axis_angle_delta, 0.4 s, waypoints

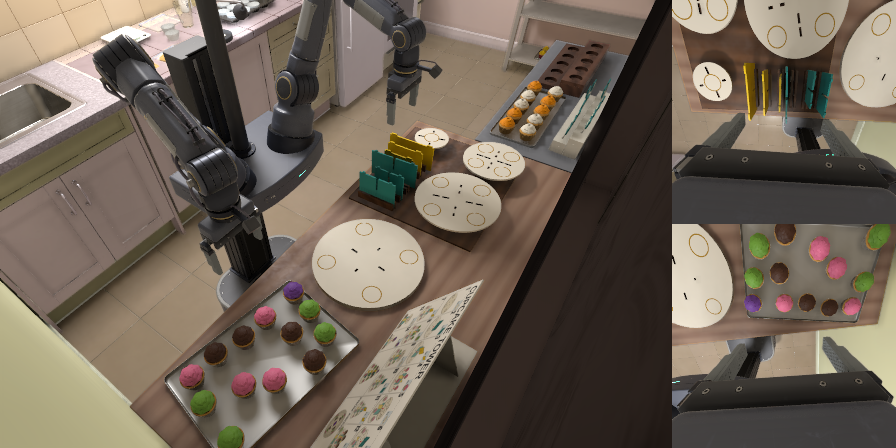R 402 -382 272, 0 0 -100, 0 -100 0, 110. L 416 268 281, 0 0 -100, 0 -100 0, 110. Base. Camera 958 -704 988, -44 52 -73, 79 61 -4

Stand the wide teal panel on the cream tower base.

right position: -0.2 -0.2 0.0; rotation: 0.71 -0.71 -0.07 0.2
left position: -0.2 -0.2 0.1; rotation: 0.82 -0.57 0.00 0.2
base: 1.6 2.0 1.8
